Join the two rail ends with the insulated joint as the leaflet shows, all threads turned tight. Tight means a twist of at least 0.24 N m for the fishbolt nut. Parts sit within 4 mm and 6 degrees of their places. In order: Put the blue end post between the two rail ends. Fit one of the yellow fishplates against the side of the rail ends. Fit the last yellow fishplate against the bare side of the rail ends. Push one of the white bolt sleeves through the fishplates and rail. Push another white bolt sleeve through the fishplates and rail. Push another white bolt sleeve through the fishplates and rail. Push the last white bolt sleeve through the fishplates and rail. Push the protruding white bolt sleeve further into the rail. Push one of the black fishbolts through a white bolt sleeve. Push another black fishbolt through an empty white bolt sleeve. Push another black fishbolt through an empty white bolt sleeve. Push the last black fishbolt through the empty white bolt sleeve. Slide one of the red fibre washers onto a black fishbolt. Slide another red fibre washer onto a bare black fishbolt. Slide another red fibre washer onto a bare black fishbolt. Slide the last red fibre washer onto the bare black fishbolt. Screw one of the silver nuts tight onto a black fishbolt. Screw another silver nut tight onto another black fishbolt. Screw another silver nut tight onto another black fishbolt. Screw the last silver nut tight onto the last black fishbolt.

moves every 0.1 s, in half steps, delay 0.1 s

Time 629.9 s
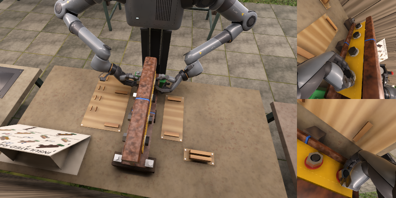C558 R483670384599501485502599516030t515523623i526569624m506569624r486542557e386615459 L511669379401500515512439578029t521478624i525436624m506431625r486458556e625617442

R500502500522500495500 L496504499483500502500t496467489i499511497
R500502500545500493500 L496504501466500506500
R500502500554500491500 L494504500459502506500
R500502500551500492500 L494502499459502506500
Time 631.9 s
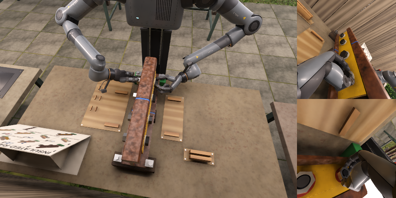C558 R483670385599500486510573567027t513524623i526569624m506566623r486543557e389620448 L511667379401499515515476596026t522476624i525437624m506430624r486457556e626615432

R498506493523502498500
R498508493517500498500
Rt515530490
hold
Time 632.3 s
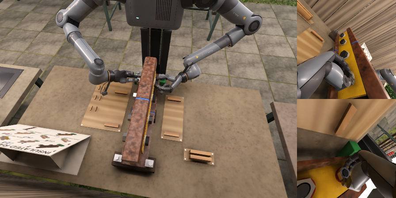C558 R483670385599500486511564576027t512524622i526569624m506566623r486543557e390620446 L511667379401499515515476596026t522476624i525437624m506430624r486457556e626615432

hold
Rt509516496i499493498m500495498 Lt499474491i499509496m500512495r500501501
Rt499500500i500499500m500499500 Lt496489497i500497499m500502498r500502504
Rt500499500i500501500m500501500 Lt495508500i501485501m500490500r500503507
Rt501499500i500502500m500502500 Lt494515500i502483501m500486500r500501506
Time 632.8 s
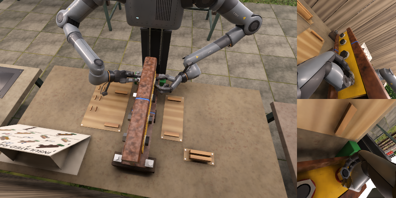C558 R483670385599500486511564576029t511522623i526569624m506566623r486543557e390621446 L511667379401499515515476596027t523475623i525435623m506429624r487458559e626615432

Rt502499500i500503500m500503500 Lt493518500i502481501m500486501r500500506
R497504495t502499500i500503500m500503500 L498508500500500498500t493514499i501490500m500493500r500500504
Rt503492500i501509500m500509500r500499504 Lt498505500i500496500m500498500
Rt505486500i501514500m500517500r500498506 Lt500499500
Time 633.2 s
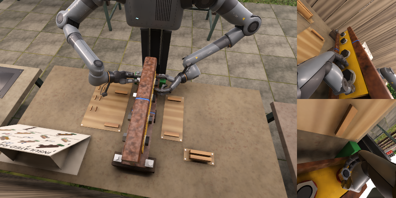C558 R483671385599500485511563577038t512519623i526574624m506572624r487542557e390621445 L510669379401500516515476596062t515494623i527416625m506416624r487459566e625616432

Rt506486501i501511501r500498508
Rt503494501i500505501m500508501
Rt501500501m500501501r500500504 Lt501499500
Rt500503500i500499500
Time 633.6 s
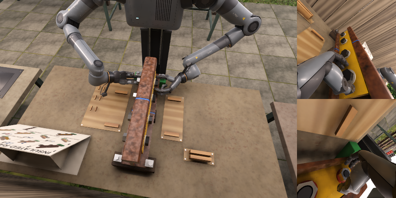C558 R483671384599500485511563577062t517507624i527584625m506586624r487540565e390621445 L511669379401500516515476596059t516491623i527416625m506416624r487460566e625616432

hold
Rm500499500r500500501
R494500500 L507500498
R485500502 L516500496
R472498505 L528500495
R459496506 L541496494
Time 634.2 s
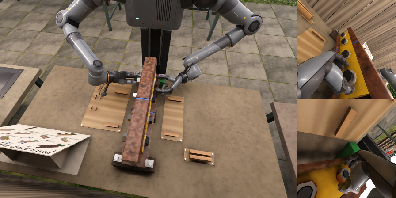C558 R481671385599500485511563577058t517509623i527584625m506584625r487540567e389620446 L512669379401500515515476596059t517491623i527416625m506416624r487460566e626614432

R450488508 L549486494
R448476509 L551476492
R448466509 L551468492
R448464509 L551464492
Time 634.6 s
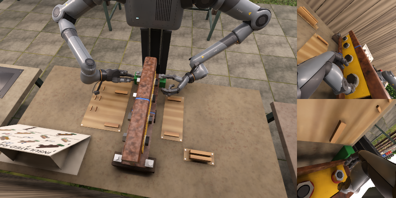C558 R471668386599501485511563577058t517509623i527584625m506584625r487540567e386614450 L522666377401500515515475596059t517491623i527416625m506416624r487460566e630605429

R455468507 L545468493
R468476504 L532476496
R483488502 L519488497
R493496502
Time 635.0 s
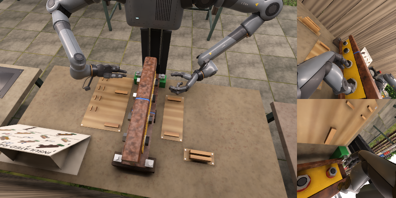C558 R462661388599501485511563577058t517509623i527584625m506584625r487540567e382607453 L531660376401500515515475596059t517491623i527416625m506416624r487460566e632592428

hold
hold
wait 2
L500498502
hold
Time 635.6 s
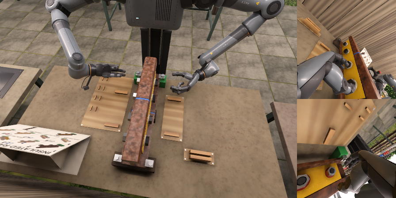C558 R461661388599500485511563577058t517509623i527584625m506584625r487540567e382606454 L532659376401500515515476596059t517491623i527416625m506416624r487460566e632591427

hold
hold
hold
hold
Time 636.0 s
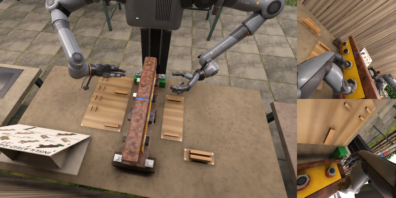C558 R461661388599500485511563577058t517509623i527584625m506584625r487540567e382606454 L532659376401500515515476596059t517491623i527416625m506416624r487460566e633591427

hold
hold
hold
hold
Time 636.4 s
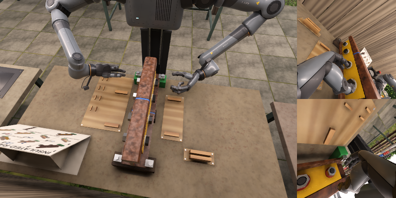C558 R461661388599500485511563577058t517509623i527584625m506584625r487540567e382606454 L532659376401500515515476596059t517491623i527416625m506416624r487460566e632591427

done
